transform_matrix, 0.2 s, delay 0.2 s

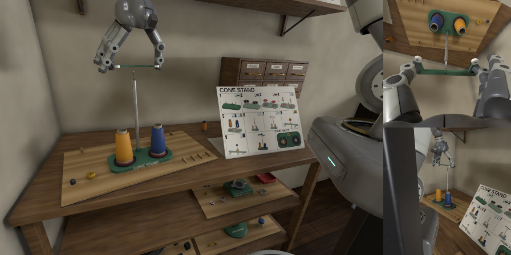R 681 -80 1132, 23 -19 -96, 62 78 0, 124, tips 0 -76 176, 30 100 175, 0 71 179, -30 100 175. Base. Camera 347 447 1170, 24 -89 -38, -96 -28 5
matrix: -0.750 0.620 0.230 0.681 0.591 0.785 -0.185 -0.080 -0.296 -0.003 -0.955 1.132; gripper: 0.124; thumb: 0.000 -0.076 0.176; index: 0.030 0.100 0.175; middle: 0.000 0.071 0.179; ring: -0.030 0.100 0.175
base: 0.000 0.000 0.000

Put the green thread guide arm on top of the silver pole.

matrix: -0.751 0.619 0.232 0.681 0.590 0.786 -0.185 -0.080 -0.296 -0.002 -0.955 1.124; gripper: 0.109; thumb: 0.000 -0.054 0.178; middle: 0.000 0.037 0.179
